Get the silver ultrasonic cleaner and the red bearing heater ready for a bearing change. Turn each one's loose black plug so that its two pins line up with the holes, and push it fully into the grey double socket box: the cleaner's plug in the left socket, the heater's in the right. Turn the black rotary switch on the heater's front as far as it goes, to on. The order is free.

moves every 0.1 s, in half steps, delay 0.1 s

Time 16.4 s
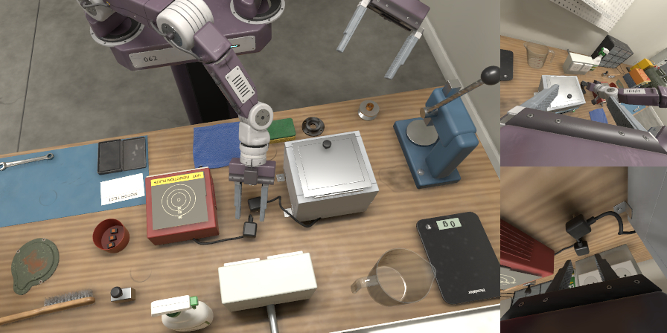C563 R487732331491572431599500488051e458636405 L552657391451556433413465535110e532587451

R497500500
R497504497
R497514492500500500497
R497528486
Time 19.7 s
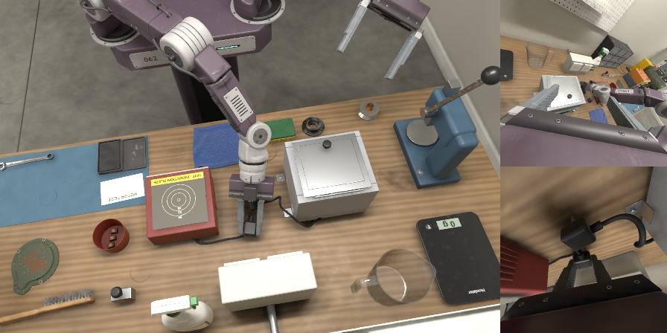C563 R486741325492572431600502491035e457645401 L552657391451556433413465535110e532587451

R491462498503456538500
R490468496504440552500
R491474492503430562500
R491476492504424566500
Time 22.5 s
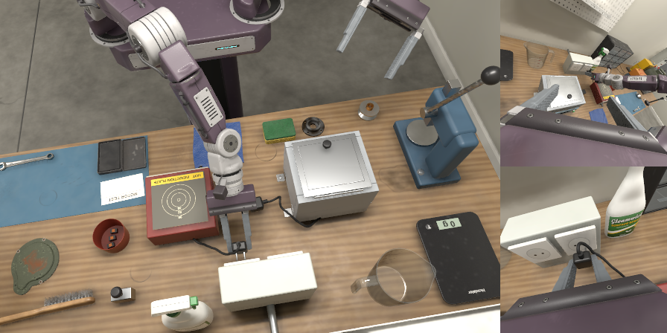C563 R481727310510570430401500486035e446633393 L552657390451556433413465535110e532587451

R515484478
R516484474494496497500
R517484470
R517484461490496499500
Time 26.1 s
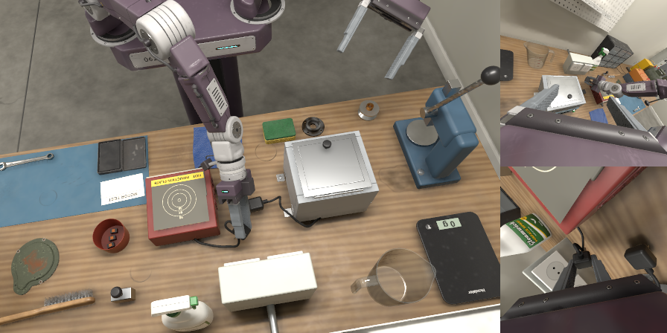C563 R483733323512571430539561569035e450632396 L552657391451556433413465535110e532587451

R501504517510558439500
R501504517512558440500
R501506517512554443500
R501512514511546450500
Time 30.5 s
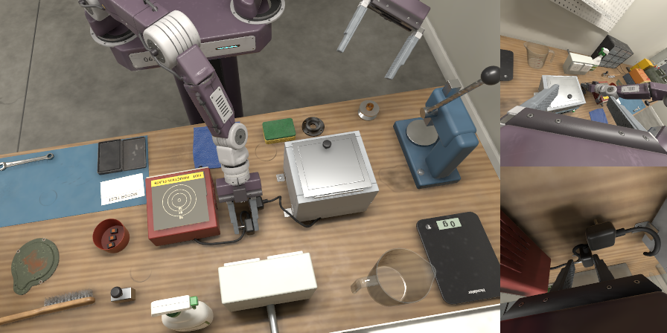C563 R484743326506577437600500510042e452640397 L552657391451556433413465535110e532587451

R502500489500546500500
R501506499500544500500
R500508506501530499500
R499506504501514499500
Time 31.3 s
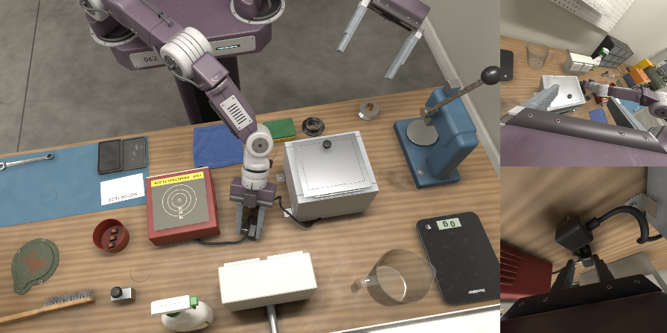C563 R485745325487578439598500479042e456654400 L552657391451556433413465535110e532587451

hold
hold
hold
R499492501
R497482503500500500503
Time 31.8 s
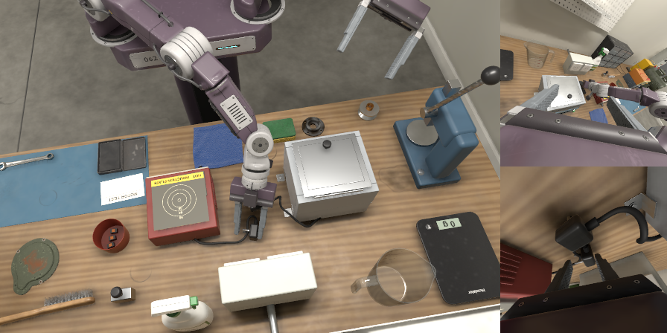C563 R485745325487578439598500479052e456653400 L552657391451556433413465535110e532587451

R497464503499494501500
R500450503500484503500
R504454498504456504500
R506468497507428504500
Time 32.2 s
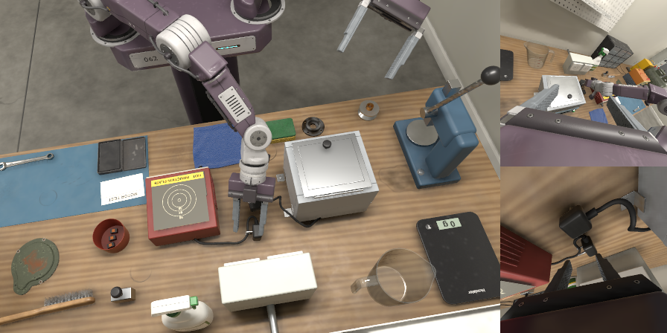C563 R486736324495578438600502495055e454640399 L552657391451556433413465535110e532587451

R507482501511412500500
R509492508517406496500
R510496512517402496500
R510498512514400497500
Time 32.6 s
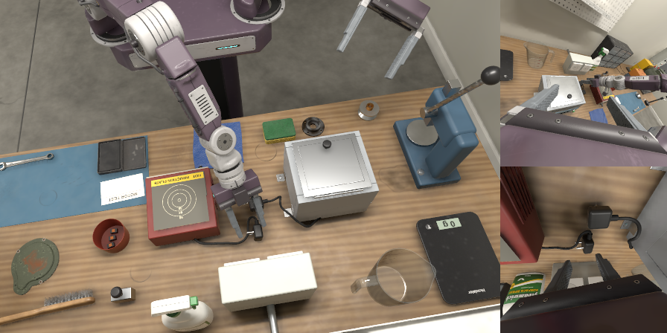C563 R488734325529583451586500551055e445630393 L552657391451556433413465535110e532587451

R505500513510400504500
R495506512505408513500
R490506505499436513500
R490504502498466509500
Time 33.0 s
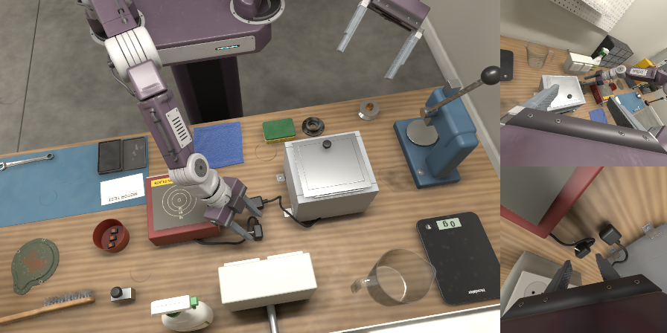C563 R489735327547587484535499594055e434636385 L552657391451556433413465535110e532587451

R496500502499486504500
hold
R499498501
hold
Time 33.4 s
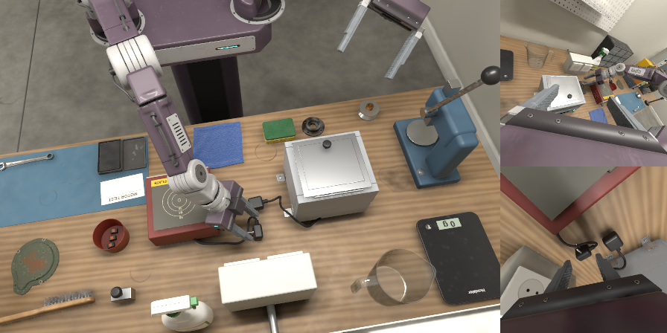C563 R488735327545588488525500597055e433640383 L552657391451556433413465535110e532587451

R497498500499498499500
R500502500499492499500
R503508500497484497497
R508520500493472496500
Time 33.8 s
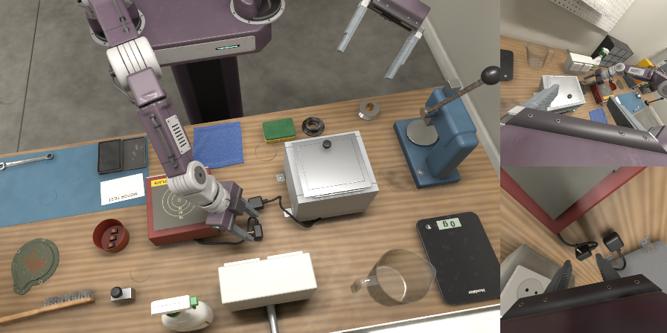C563 R489736327546588489521501598055e433641383 L552657391451556433413465535110e532587451

R510530498490462493500
R507532498491472495500
R503528500496488496500
R500516503
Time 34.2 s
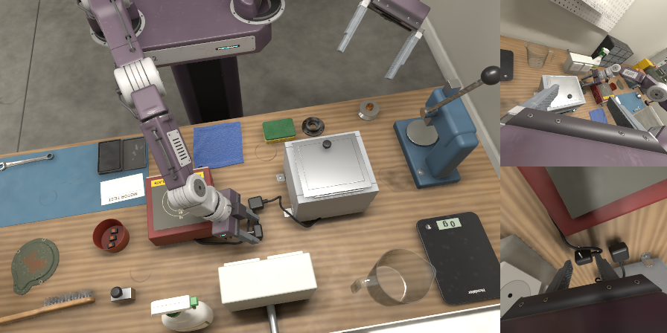C563 R490742326550586495501506600052e432655383 L552657391451556433413465535110e532587451

R500508503
hold
R499500501500500500460
R496498502500500500460
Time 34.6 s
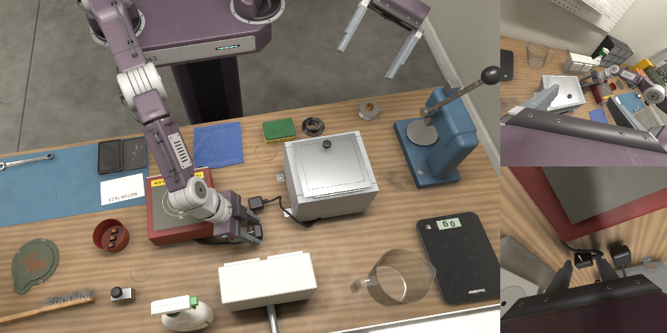C563 R491744326551586495500506600052e431660383 L552657391451556433413465535110e532587451

R497498503500500500460
R499498501499500499460
R499498501499500499490
R499498501500500500490
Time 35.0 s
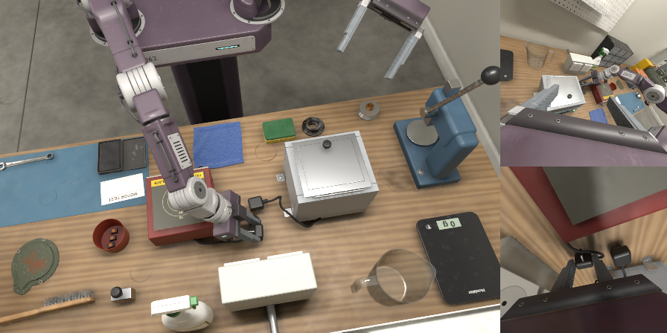C563 R491744326551586495500506600039e431660383 L552657391451556433413465535110e532587451

R499498501500500500490
hold
hold
hold
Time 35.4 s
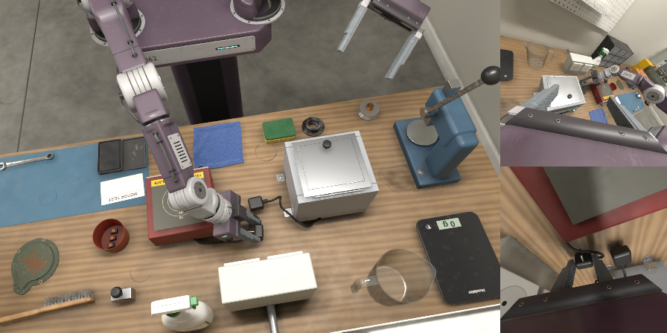C563 R491744326551586495500506600039e431660383 L552657391451556433413465535110e532587451

hold
R499494501 L494500500501502496500
R499488501500498500500 L490504496504506490496
R495470506499494499500 L473514488512520473500
R486454512497486494500 L457526482519534452492
R471448517493470490500 L445532477521546438500
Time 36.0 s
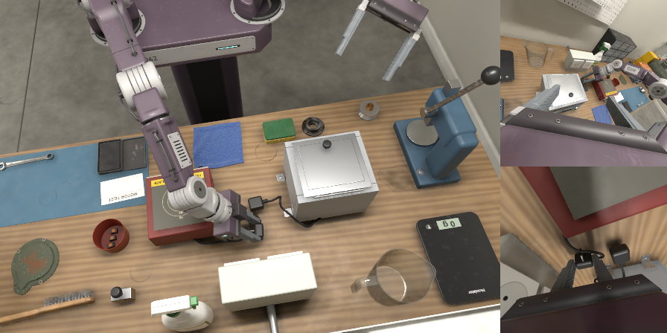C563 R491741327552586495498507600039e431656383 L550659389452563439413472539106e529586450

R458448522489452485500 L441532476520556431494
R450448525483440477500 L439534474514564429500
R445448528477434468500 L439536471508570429496
R443448529469434460500 L441534470503572432500
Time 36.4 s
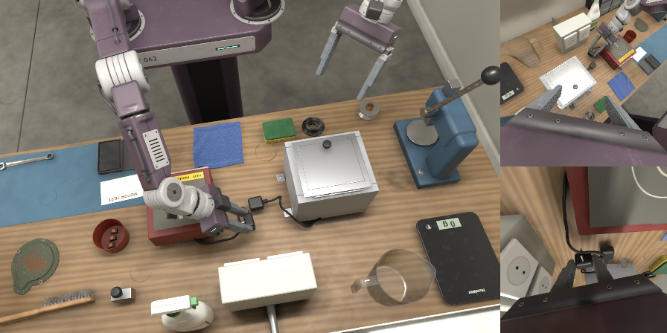C563 R483731330560580506469517594039e424646379 L538667383471589466429504570096e513580446

R443446529464436453500 L441532470500574438495
R446448529460444449500 L439534469495576444500
R449450526457452447500 L439536466491578448494
R451454523454460447500 L435538462488582451500
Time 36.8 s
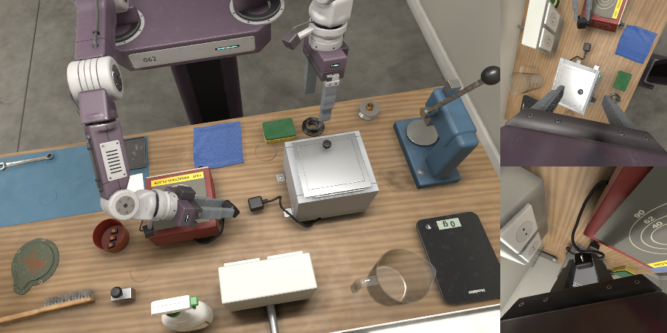C563 R471719336580557519444558559039e409646376 L524676375503596473492527596081e500578445

R457458520455470451500 L429540459485586454494
R471472514469482466500 L427542458483584463500
R486484509484490482500 L427542458482582470492
R496494507493496493500 L419550453478586480500
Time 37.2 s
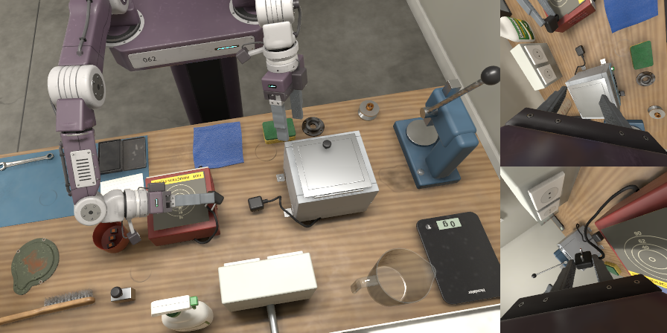C563 R463712339590538522456584532039e402649376 L511683367513591460551529581075e497579442

R500496503 L402558448476594491492
R501498501500500500500 L393562442472592504500
L390564445474588517494
R500498503 L400560455474580525500
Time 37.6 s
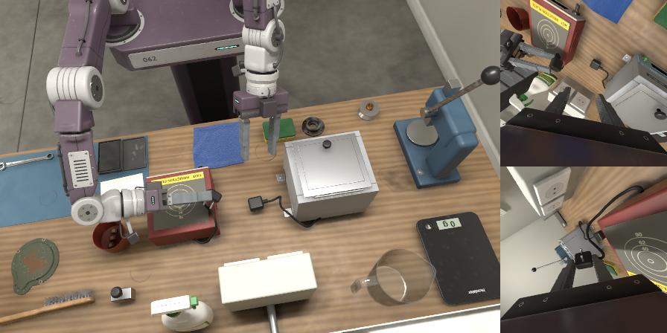C563 R463711339590536523458586529039e401650376 L488696353482580442592534518053e498588422

L414552467477568531500
L445534483483546525500
L477516495491522513500
L497504500496506504500
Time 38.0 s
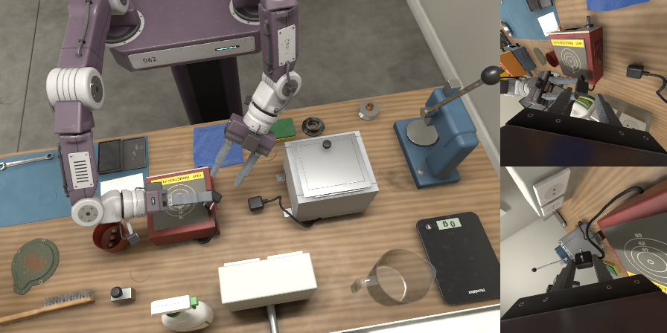C563 R463712339590536523458586529039e401649376 L471705347445566448583549473053e504602407

hold
hold
hold
L501500501500500500500
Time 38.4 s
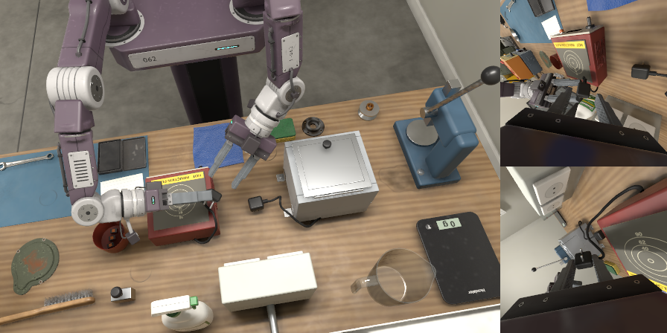C563 R462711339590536523458586529039e401649376 L471705347444565448582549472053e505603407

hold
hold
R502496504
hold
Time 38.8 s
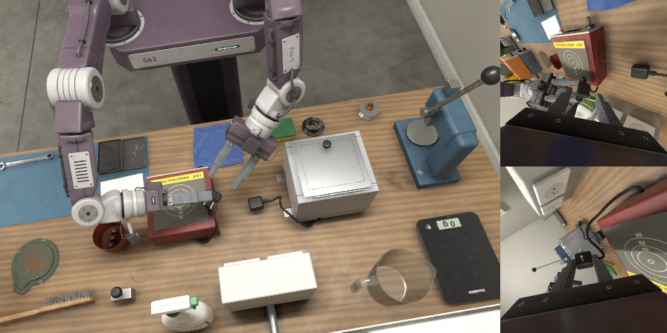C563 R463711339590536523458586529039e401649376 L471706347444565449582549472053e505603407

hold
hold
L496504496499502501497
L490512491499504504500
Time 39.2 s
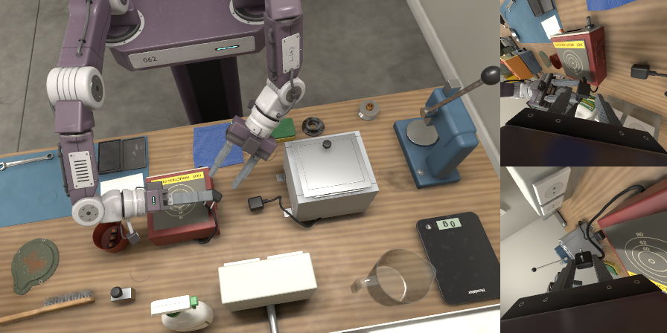C563 R463711339590536523458586529039e401649376 L471706346443564449582549471053e505604406

L482520484497504506500
L477526481495504506500
L477526481497504503500
L479520484
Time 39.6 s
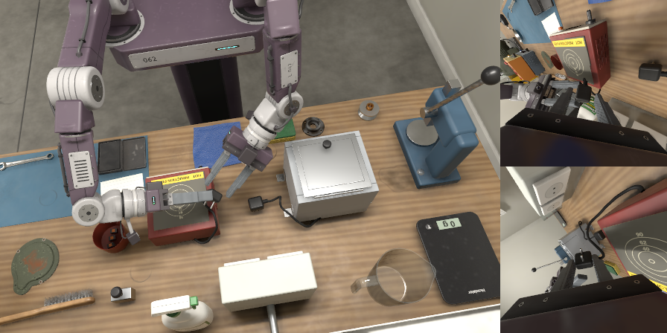C563 R463711339590536523458586529039e401649376 L467711343439561449579552468050e505609402

L484514491
L490508496
L496502499
hold
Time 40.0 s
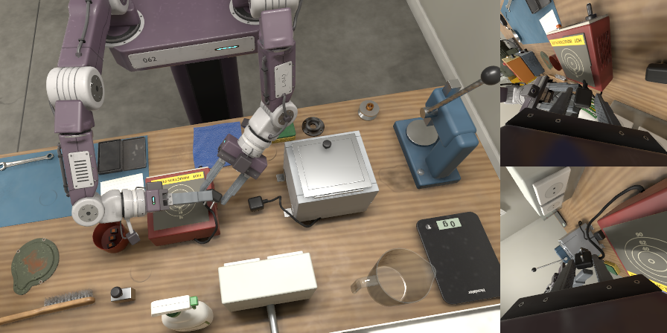C563 R463711339590536523458586529039e401649376 L464714340439561450579552467050e503613399

hold
L500498503499500501460
L500498503499500501460
L500498503500500500460
L500498503500500500490
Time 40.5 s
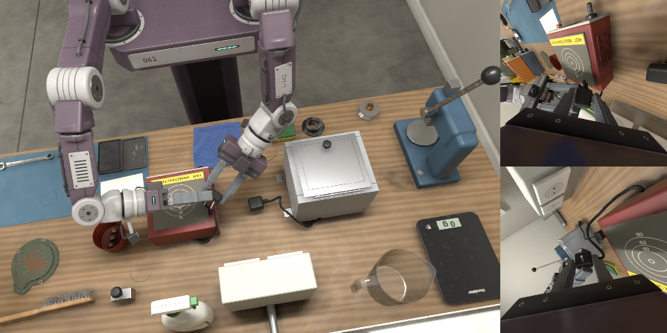C563 R463711339590536523458586529039e401649376 L464714340439561449579552467035e503613399

L500498503500500500490
R500498503 L500498503500500500490
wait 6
L499496504
hold
hold
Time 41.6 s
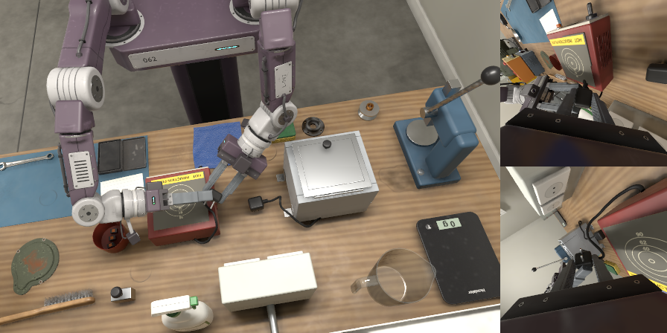C563 R463711339590536523458586529039e401649376 L464714340439561449579552468035e503613399

hold
R500500503500500500513
hold
hold
hold
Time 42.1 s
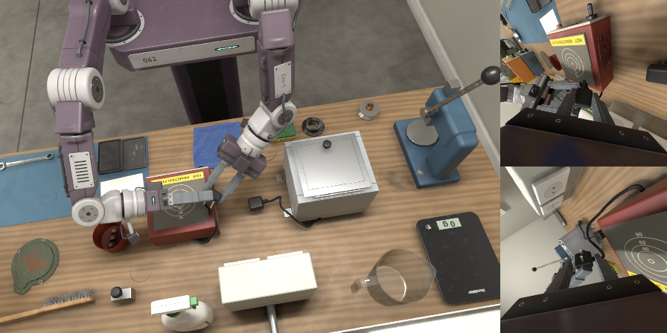C563 R463711339590536523458586529052e401650376 L464714340439561450579552468035e502613399

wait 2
R497496503
R492494500
R476486500
R455474505
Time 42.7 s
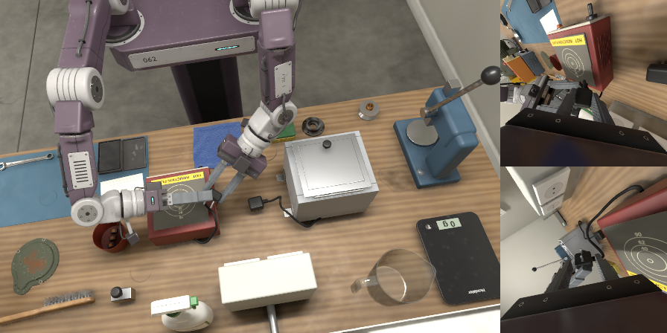C563 R462711339590536523458586529052e401650376 L464714340439561450579552467035e503613399

R440462518 L501498501499498499500
R438450541 L504498498499496499500
R448452548 L509502490495490493500
R468466538 L522510476489480485500
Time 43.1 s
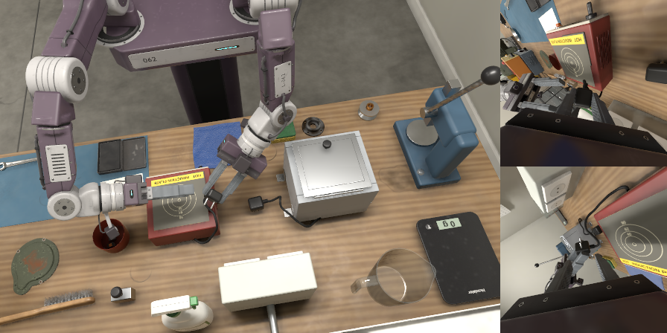C563 R451704342591536523459586529052e394639377 L464714340440561449580552468035e502613399

R484482523 L532516465485472475500
L539522457484468467500
L542524451487468464500
L540522447490470461500
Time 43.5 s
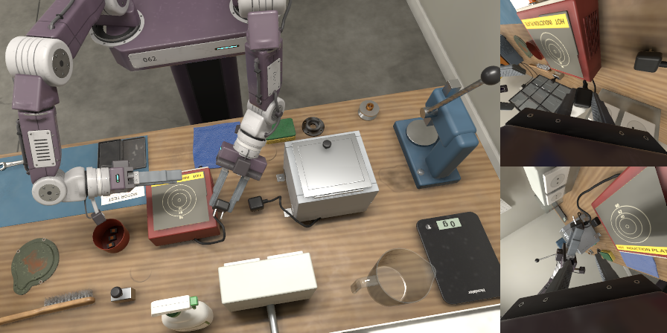C563 R446699347590536523458586529052e391632378 L470717333460564434591535479035e496613399

L537522445491470462500
L534520442492470468500
L529520442493470475500
L523518445496472480500
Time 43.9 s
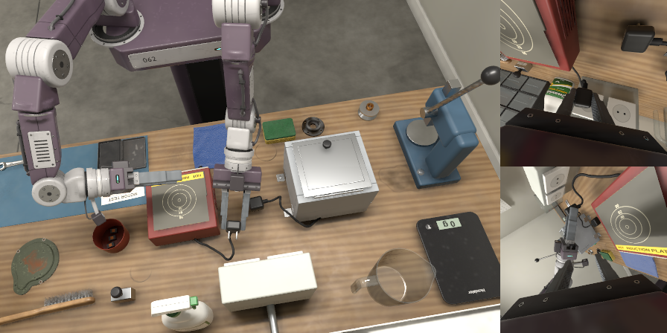C563 R446700347590536523458586529052e391632378 L478722320492566425599510498035e486619396

L514514458498478487500
L508508477497486494500
L505502491
L504498498
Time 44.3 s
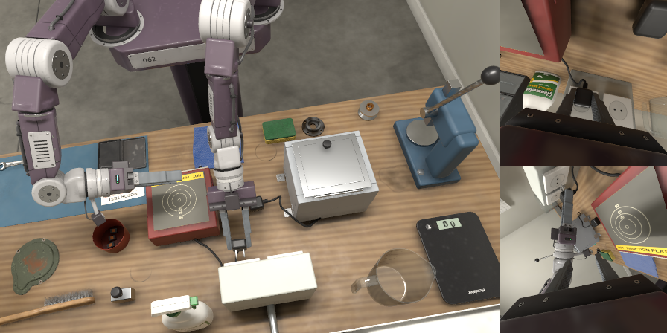C563 R446700347590536523458586529052e391632378 L481726311510565425599501514035e481626395

L503498500500498500500
L501498501
hold
hold
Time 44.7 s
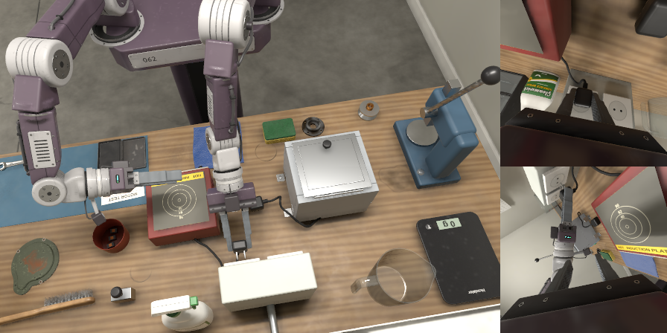C563 R446700347590536523458586529052e391632378 L481726311511565425599501515035e480627394

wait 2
L504498501
hold
L504498501
hold
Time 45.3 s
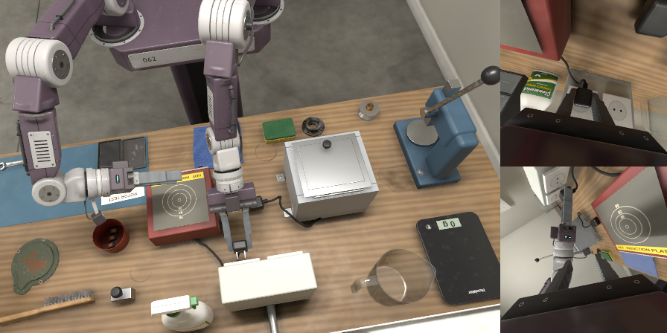C563 R446700347590536523458586529052e391632378 L481726311511565425599501515035e481627394

hold
L503498497499500499500
L504498490
L505498486
L505496483
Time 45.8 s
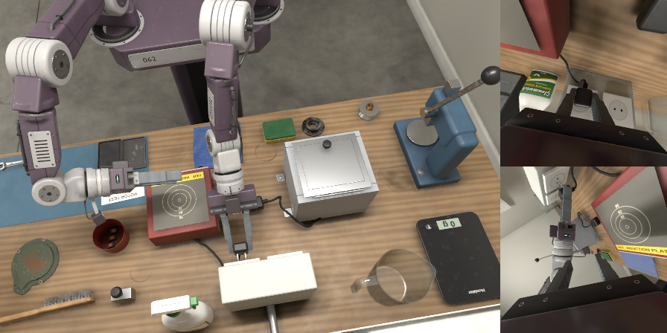C563 R446699347590536523458586529052e391632378 L482726309511565425599500515035e481628394

L505498477497500500500
L503500473496500499500
L506498467
L507498466494498500500
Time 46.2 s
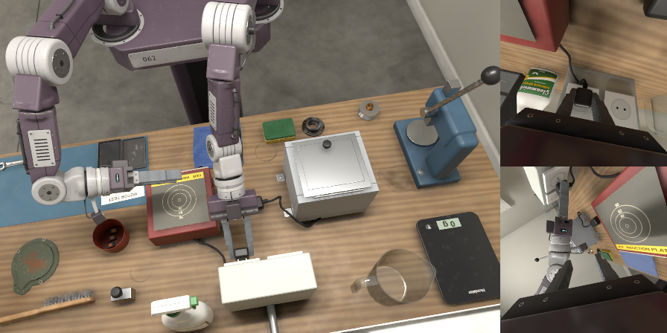C563 R446699348590536523458586529052e391632378 L482726305511565425599499514035e482631393

L507498463492498500500
L507498463
L507498463
L507498463
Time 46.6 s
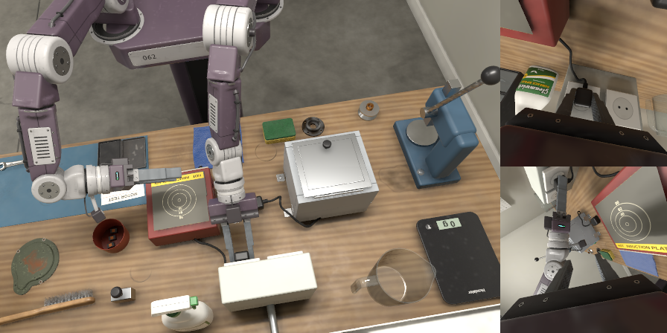C563 R446699349590536523458586528052e391632378 L482726304512565425599499515035e482633393

R502504491 L508498464
hold
hold
L507498469
L506498470
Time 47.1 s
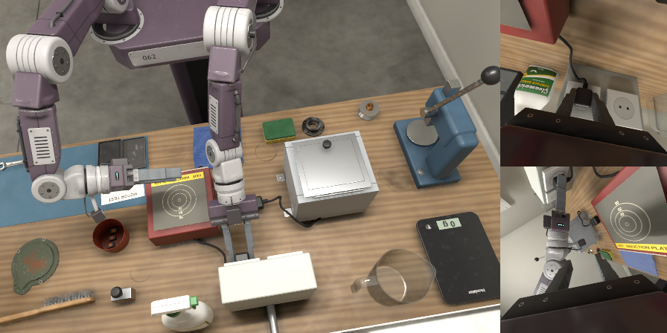C563 R446699349590536523458586528052e391632378 L483726303512565425599499515035e482633393

L505498480497500500500
R502502491 L504498490499500501500
L503498500
L502496504
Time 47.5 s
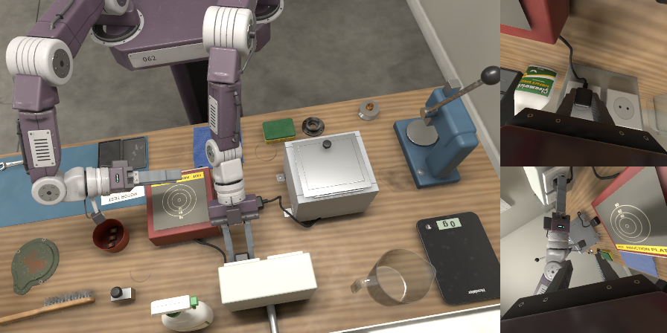C563 R446699347590536523458586529052e391632378 L483726303512565425599499515035e482631393

L500496506
hold
hold
L502496507
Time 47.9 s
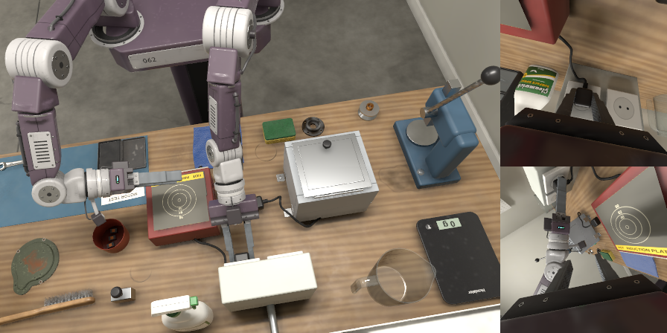C563 R446699347590536523458586529052e391632378 L483726303511565425599499515035e482631393

hold
L500496506
hold
hold
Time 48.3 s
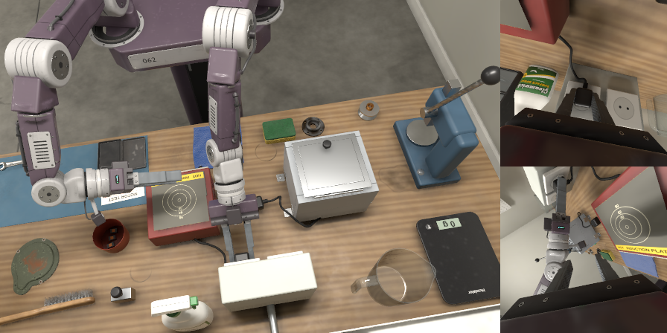C563 R446699347590536523458586529052e391631379 L483726303511565425599499515035e482631393

L502496504500500500511
hold
hold
hold
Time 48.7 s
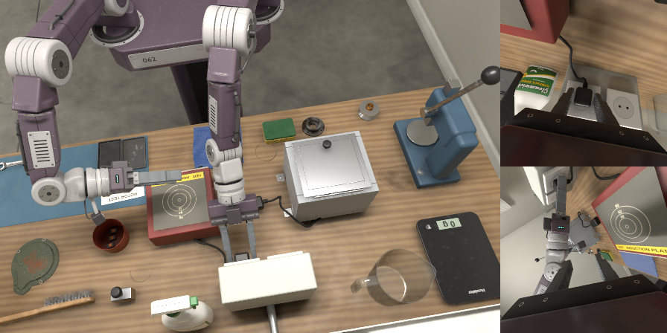C563 R446699347590536523458586529052e391632378 L483726303512565425599499515046e482631393

hold
hold
hold
hold
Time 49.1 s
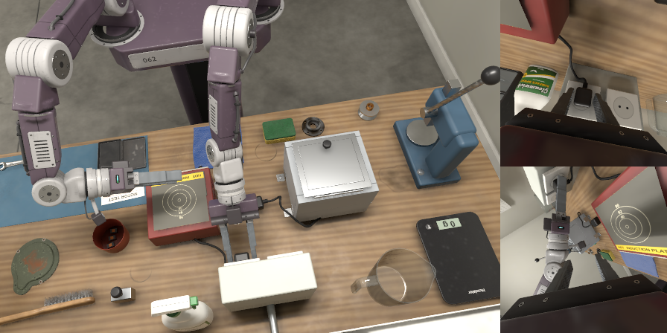C563 R446699347590536523458586529052e391632378 L483726303512565425599499515046e482631393

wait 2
L502496504
L502490510
L500478524
L499468540502498504500
L511456553508490512500
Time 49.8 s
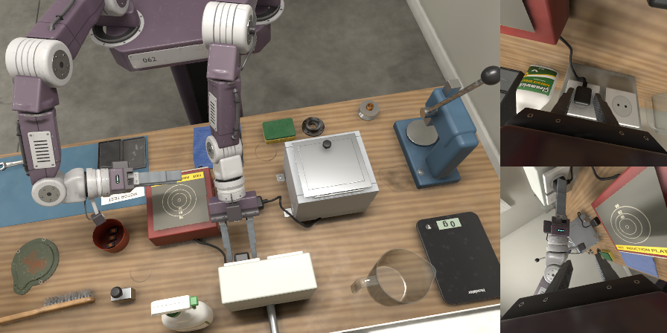C563 R446699347590536523458586529052e391632378 L483724305511565425599499514046e482628394

L528446567514480523500
R506504503503500503500 L552442580519466539500
R516512501510504509500 L569440588525452553500
R541530500529510524500 L582438594528440561500
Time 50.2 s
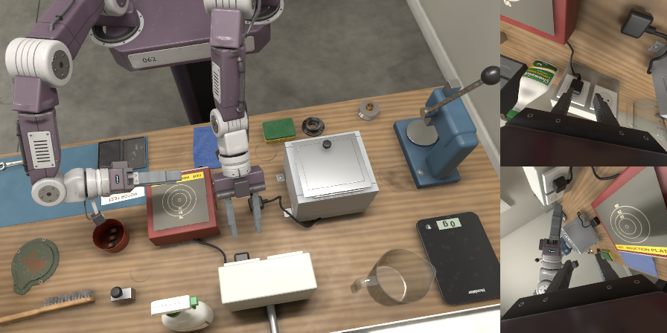C563 R446700347590536524458586530052e392632378 L487713319510573432595514529046e486611401

R566550499547520540500 L588434600528434567500
R589568498556532554500 L589434604526428570500
R602578496559540560500 L589436604524426568500
R603578497555548559500 L584440601521426566500
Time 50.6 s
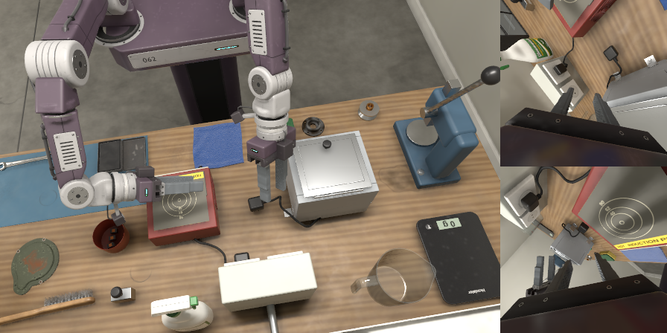C563 R461712346580555526444552564052e407634377 L506697341497587451549544575046e503590420

R596576496546554553497 L579440594520426564500
R586568495536554544497 L576438592518424563500
R575556495527550536500 L576436592517424564500
R549536496515536522500 L566442582514432559500
